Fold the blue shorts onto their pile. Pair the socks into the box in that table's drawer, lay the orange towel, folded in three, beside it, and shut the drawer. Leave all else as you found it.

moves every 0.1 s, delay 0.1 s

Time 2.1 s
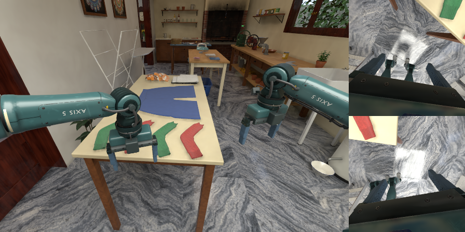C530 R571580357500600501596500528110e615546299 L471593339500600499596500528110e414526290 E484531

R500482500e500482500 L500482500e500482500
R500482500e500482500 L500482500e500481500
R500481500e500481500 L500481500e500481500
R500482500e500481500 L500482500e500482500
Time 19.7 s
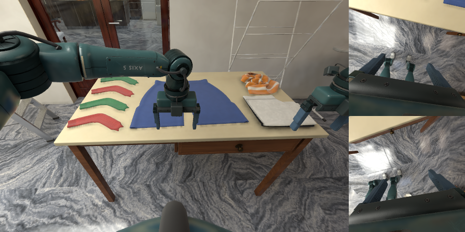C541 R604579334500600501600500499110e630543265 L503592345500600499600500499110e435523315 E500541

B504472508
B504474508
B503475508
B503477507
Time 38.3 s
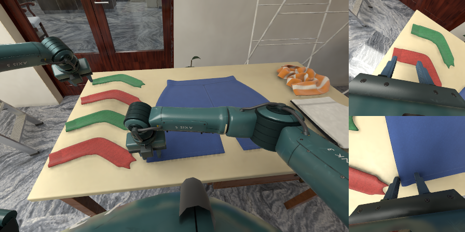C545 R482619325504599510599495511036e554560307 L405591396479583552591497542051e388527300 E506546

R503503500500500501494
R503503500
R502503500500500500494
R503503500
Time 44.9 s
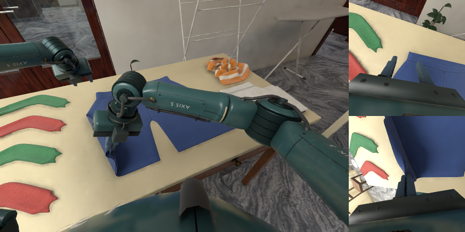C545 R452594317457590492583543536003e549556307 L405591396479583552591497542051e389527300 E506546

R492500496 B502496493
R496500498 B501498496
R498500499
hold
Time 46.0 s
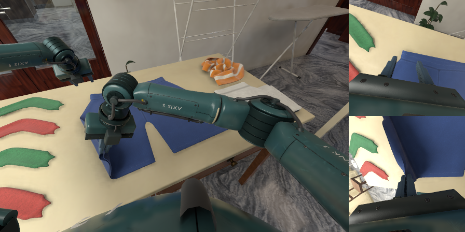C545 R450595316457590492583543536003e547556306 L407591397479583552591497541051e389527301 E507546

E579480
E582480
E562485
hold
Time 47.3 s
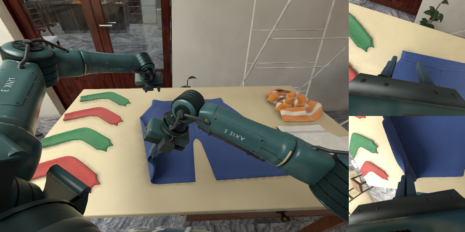C539 R484596328457590508590543503003e571558282 L475598420501583556600497504051e425531337 E529540

L500531510
L501531510
L501525508
L501518506
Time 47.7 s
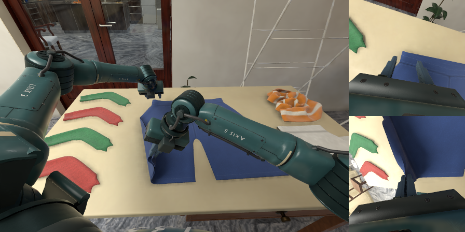C539 R485596328457590508590543503003e571558282 L476610424501583556600497504051e429536339 E529540

L500509503
L500503501
hold
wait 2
L500502501
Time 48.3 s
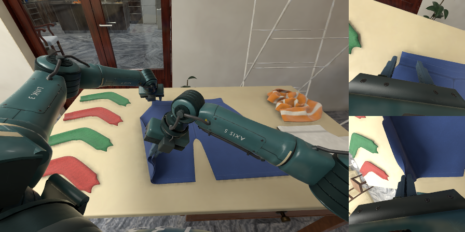C539 R484596328457590508590543503003e571558282 L476613425501583556600497504051e432539340 E529540

L500504502
L501505502
L501505502
L501505502501500501500
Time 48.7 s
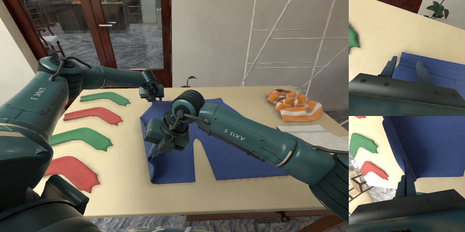C539 R484596328457590508590543503003e571558282 L476615426501583556600497504051e433540340 E529540

L501505501
L501505501
L500505501
L500505501
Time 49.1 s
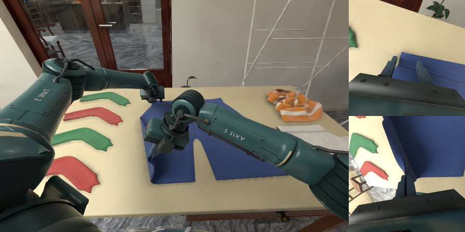C539 R484596328457590508590543503003e571558282 L476617427500582557600497504051e434541341 E529540

L500505501
L500505500
L500505500
L500505500
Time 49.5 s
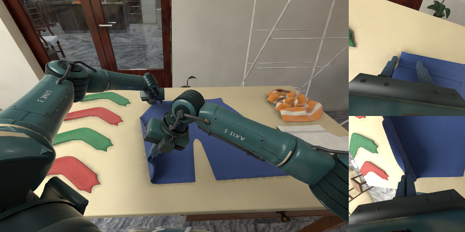C539 R484596328457590508590543503003e571558282 L476619427500582557600497504051e435542341 E529540

L500505500
L500505500
L500505500
L500500500
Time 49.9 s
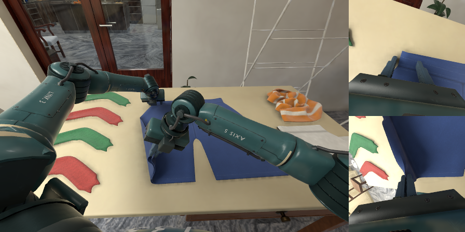C539 R484596328457590508590543503003e571558282 L476621427500582557600497504051e436543341 E529540

L500500500
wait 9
L500502500
L500502501
L500502501
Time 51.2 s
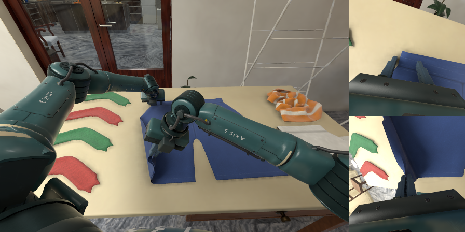C539 R484596328457590508590543503003e571558282 L476621427500582557600497504051e436543341 E529540

L500502501500500500495
L501503501
L501503501499499500494
L502503501
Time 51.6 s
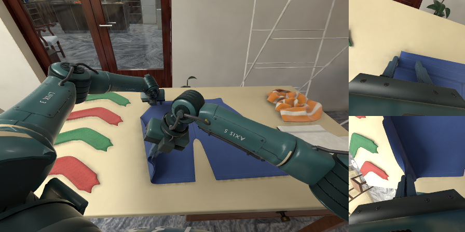C539 R484596328457590508590543503003e571558282 L477621427501582557600497504042e436543341 E529540

L501503501500500501493
L502503501
L501503501500500501495
L502504501
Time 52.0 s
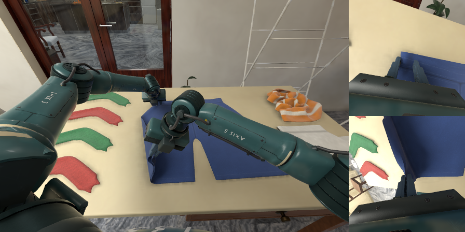C539 R484596328457590508590543503003e571558282 L478621428501582557600497504030e437543341 E529540

L501504501499499501494
L502503501
L501504501500500501494
L502504501
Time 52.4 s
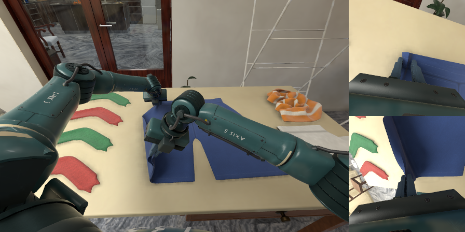C539 R484596328457590508590543503003e571558282 L479621428500582557600497504019e439544342 E529540

L501504500500500500493
L501504501
L500504501499500501496
L502504501
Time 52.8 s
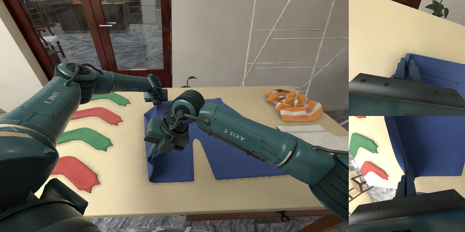C539 R484596328457590508590543503003e571558282 L480621428501582557600497504012e439544342 E529540

L502504500
L502504500
L503504500
hold
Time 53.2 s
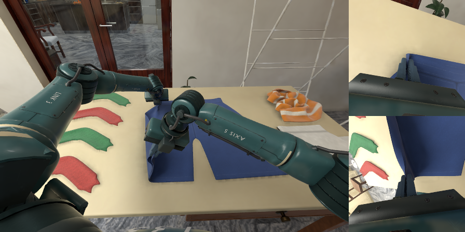C539 R485596328457590508590543503003e571558282 L481621428500582557600497504007e440544342 E529540

hold
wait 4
R501500501 L501504501
R503497501 L501503501
R506492501500500501500 L502501500
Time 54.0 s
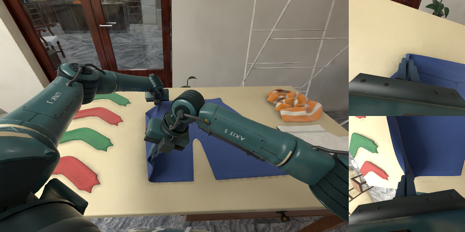C539 R485596328457590508590543503003e571558282 L481621428500582557600498504007e440544342 E529540

R511487501 L503498501500500500500
R515483502500500501500 L505496501
R519479502500500502500 L506492501500500501495
R522477502500500502500 L507489501
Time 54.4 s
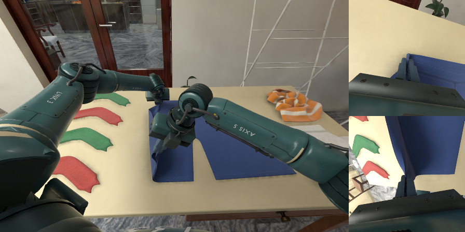C539 R490590328456589509590544503003e577555281 L483620428499582557600498504006e441543342 E529540

R524479502500499502500 L507489501501500501500
R525482503500499502500 L508489501
R526488503499500503500 L508489502
R526493502499500503500 L509489502501500500500
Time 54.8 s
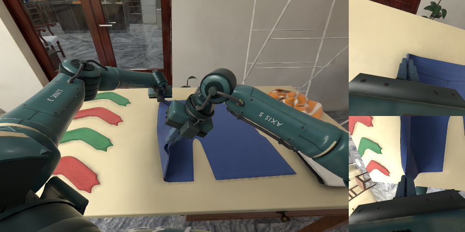C539 R499582329453588508588547503003e582553280 L485616428498582557600499504004e442541342 E529540

R527496502500500503500 L510489501
R528497503500500503500 L510489501501500500500
R528498503500500504500 L510489501501500499500
R528498504500500504500 L511489502501500499500
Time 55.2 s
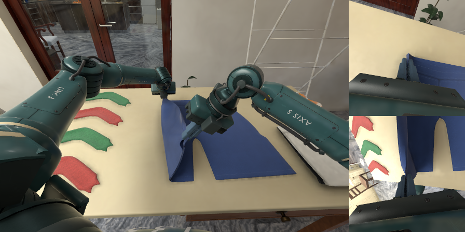C539 R512579330449585508586551503003e593554274 L490610429499581558600499504004e445539342 E529540

R529498504500500504500 L512489502501500499500
R530498504499500503500 L512489502502500499500
R531499505499500503500 L512489502
R532499505500500504500 L514489501
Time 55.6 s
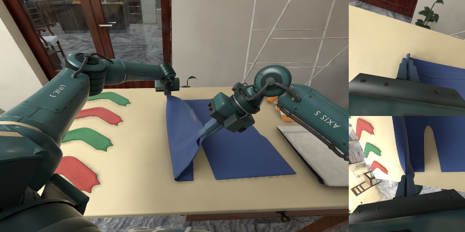C539 R524578331444583507583556503003e599556269 L495606429500580560600497504004e448538343 E529540

R532500505500500504500 L515489501501500499500
R533500505500500504500 L515489502502500499500
R533499506500500503500 L515489502502500499500
R534500506500501503500 L515489502
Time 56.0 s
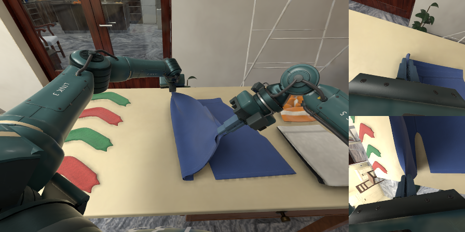C539 R538578333439579507580561503003e604557264 L501601430501579561600496504004e452536343 E529540

R530500505500501503500 L514490502501500499500
R525500504500500503500 L512492501
R518499503 L508494501
R513500502500500501500 L506495501
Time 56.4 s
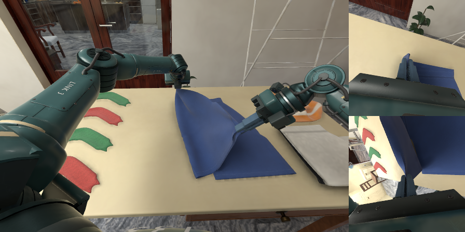C539 R550578335436576508577564503003e607557262 L507597430502578562600495504004e456535343 E529540

R507500501 L503497501501500500500
hold
hold
hold
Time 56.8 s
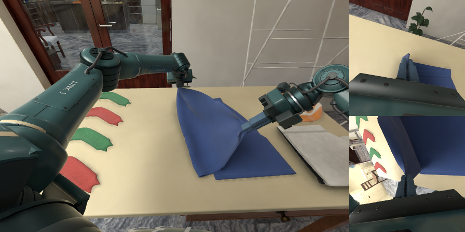C539 R553578336436576508576564503003e607557261 L508596430501578563600495504004e457535343 E529540

R500500500
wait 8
R499500500 B500499500
R498500500 L498500500 B501499500
R497500500 L497500500 B502498500
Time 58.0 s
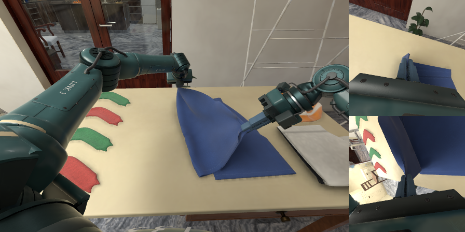C539 R552578336436576508577564503003e607557261 L508596430501578563600495504004e456535343 E529540

R496500500 L497500500 B502497500
R496500500 L496500500 B502496501
R495500499 L495499500 B503495501
R494500499 L494500500 B503495501
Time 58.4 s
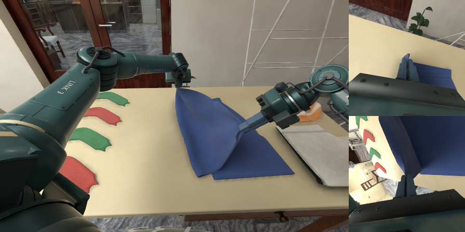C539 R551578336436576508577564503003e606557262 L506596431501578563600495504004e455535343 E529540

R494500499 L495501500 B504494500
R493500499 L493500500 B504493501
R492500499 L492499499 B504492501
R491500500 L492500499500501500500 B505492501
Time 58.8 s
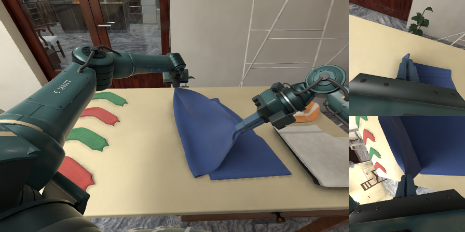C539 R548578335436576508577564503003e606557262 L503596430501578563600495504004e452535343 E529540

R490499499 L491500500 B506492501
R490500500 L490501500 B506491501
R489500499 L490500500 B506490501
R488499498500501501500 L489499499 B506489501
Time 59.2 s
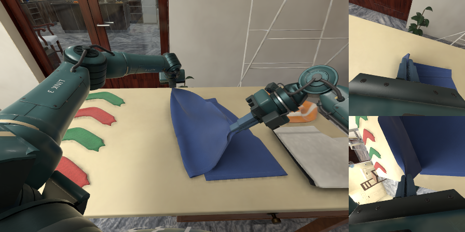C539 R543578335436576508577564503003e605558263 L499596430502578563600495503004e447534343 E529540

R488499499 L489500499 B506489501
R487500500 L487500500 B507489501
R486500499 L487500500 B508488502
R486500499 L487500500 B508487502
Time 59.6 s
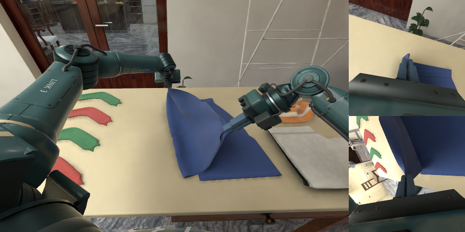C539 R537578335435576508576565502003e603559264 L494596430502578563600495503004e443534342 E529540

R486500499 L487500499500501500500 B508487502
R485499499 L486499499 B508487501
R485500499 L485500500 B508486501
R485500499 L486501500 B509486501
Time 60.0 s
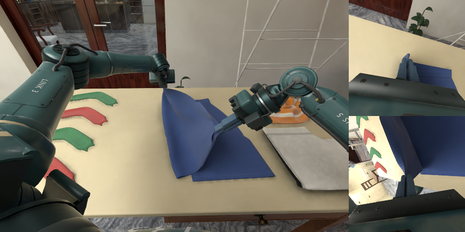C539 R531578335436576508576565502003e601559266 L488596430503578563600495502004e437533341 E529540

R484499498500501500500 L486500499 B509486502
R483499499 L485500500 B509486502
R483500499 L484500500 B509485502
R484500499 L484500499500501500500 B509485502
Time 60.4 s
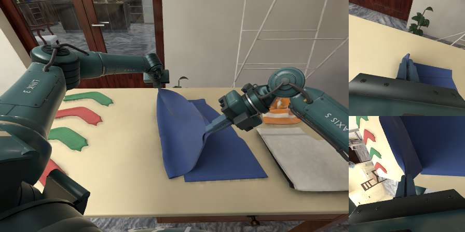C539 R524578334436576509577564501003e599559268 L481596430503578563600495502004e432533340 E529540

R484500499 L485500499 B509485502
R483499499 L484500500 B509485502
R483499499 L484500500 B509485501
R484500499 L485500500 B509485501
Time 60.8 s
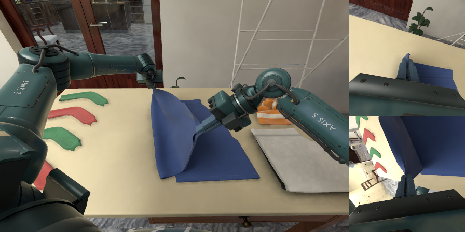C539 R517578334436576509577564501003e595559271 L475596430503578563600495501004e427533338 E529540

R483500499500501501500 L485499500 B510485502
R483499499 L484500500 B510485502
R484500499 L484500500 B509485502
R484500499 L485500499500501500500 B509485502
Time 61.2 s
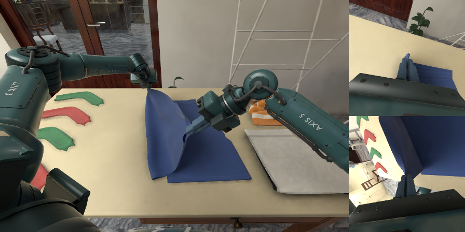C539 R510578333436576509576565501003e592559273 L468596429503578563600495501004e422533337 E529540

R484499499 L485499499 B509485502
R484499500 L486500500 B509485501
R485500500500501500500 L486501500 B508486501
R484500499 L485500500e492496495 B508486502
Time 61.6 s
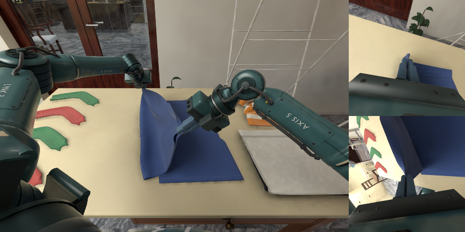C539 R503578333436576510576565500003e588558275 L462596429504578563600495500004e418534335 E529540

R485500498 L485500500e493496496 B508487502
R486499499 L486500500e492499495 B508487501
R486499500 L487501500500501500500 B508488501
R486500500 L487500500 B508488502
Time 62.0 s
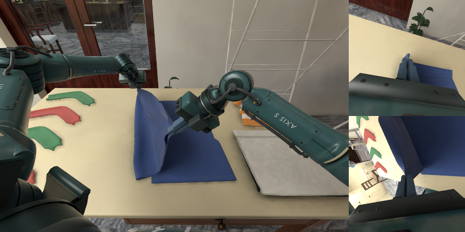C539 R498578333436576510576564500003e585558277 L456596429504578563600495500004e415533333 E529540

R487500499 L488500500 B507488502
R488500499 L489500500 B507489501
R489499499 L489500500 B507489501
R489500500500501500500 L489500500 B506490501
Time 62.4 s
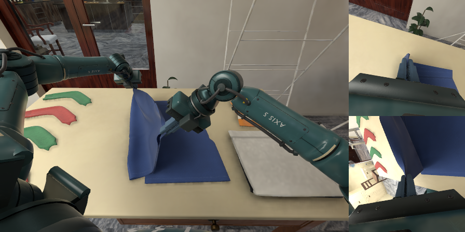C539 R491578333436576510576564500003e581557279 L451596429504578563600495500004e412533332 E529540

R490500500 L490500500 B505491501
R490499499 L491499500 B505491501
R490499500 L491500500 B505491501
R492500500 L493500500 B505492501
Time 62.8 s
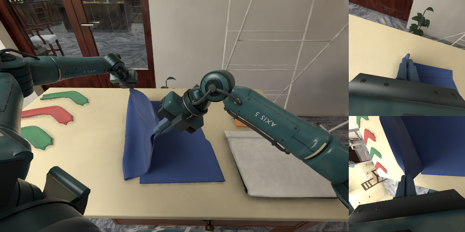C539 R487578333436576511577564499003e578557280 L447596429504578563600495500004e410533330 E529540

R493500499 L494500500500501500500 B504494501
R493500499 L493500500 B504494501
R494500500 L493500500 B503495500
R495500500 L496500500 B503495500
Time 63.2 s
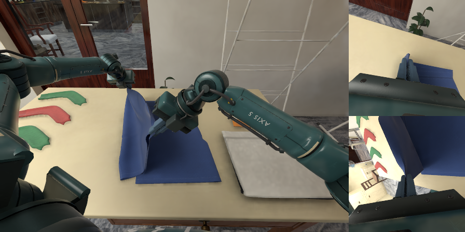C539 R484578333436576511577564500003e576557281 L444596429505578563600495499004e409534329 E529540

R496500500 L497500500 B503496500
R496500500 L497500500 B502497501
L498500500 B501498501
R498500500 L498500500 B501498500
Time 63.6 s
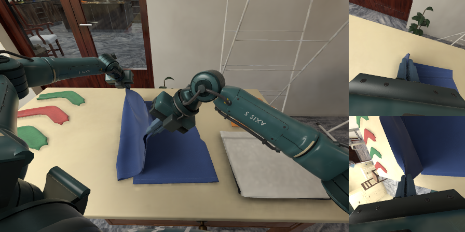C539 R483578333436576511577564500003e575556281 L443596429505578562600495499004e408534329 E529540

hold
R500500500
hold
hold
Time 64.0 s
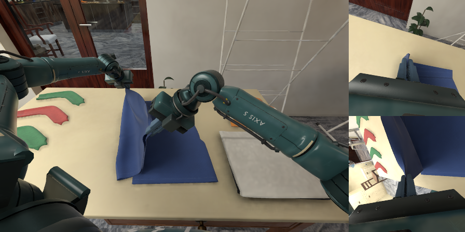C539 R483578333436576511577564500003e575556281 L443596429505578563600495499004e408534329 E529540

hold
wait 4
R503501499 L504500500500500501500
R507502498 L508500500
R511503496500500499500 L513500499500500502500
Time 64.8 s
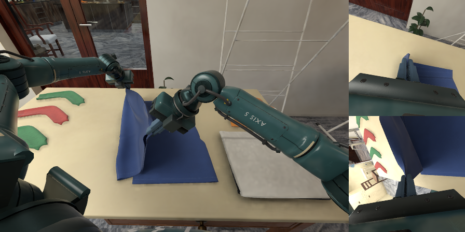C539 R484578332436576511577564500003e576557281 L444596429504578562600496499004e409534330 E529540

R514504495 L516500499500500503500
R518505494500500498500 L520499499500500504500
R521507493 L523499499499500505500
R522508493499500498500 L524500499499500506500
